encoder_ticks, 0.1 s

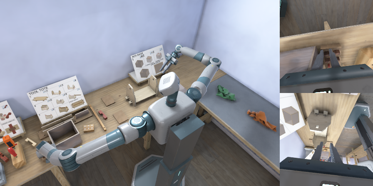R joints 105 74 -101 97 131 -76 -68, 552 -371 1183, 4 64 -77, -100 5 -1, 30. L joints 79 89 -109 73 108 -43 -24, 473 788 910, 34 0 -94, 2 100 0, 25. Torso joints 812. Base. Camera -495 649 2342, 57 -41 -71, -57 -82 3
3245,2885,899,3155,3538,1188,1276,30,2947,3059,812,2884,3275,1561,1774,25,812,0,0,2048

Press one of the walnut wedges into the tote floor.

3245,2885,899,3155,3538,1188,1276,30,2962,3071,829,2898,3252,1533,1789,0,813,0,0,2048
